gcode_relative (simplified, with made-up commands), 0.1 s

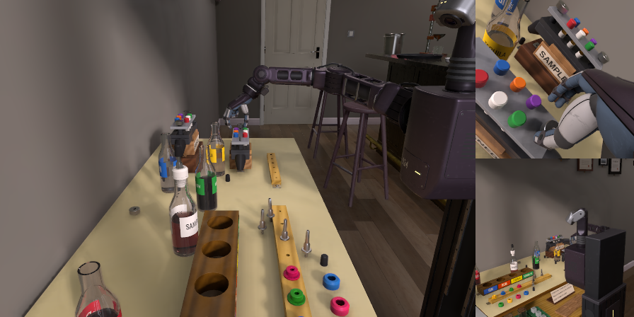R 536 -486 933, 1 0 -100, 98 18 1, 44, tips 13 9 105, 20 65 106, 5 66 106, -9 34 55, -18 33 50. Base. Camera 493 702 1245, 3 -94 -35, -100 -3 -1

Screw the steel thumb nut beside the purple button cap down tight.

G91 G1 X5.3 Y-0.3 Z-0.2 A0.0 B0.0 C0.0 S28.6
M100 (thumb) -0.4 1.7 0.1
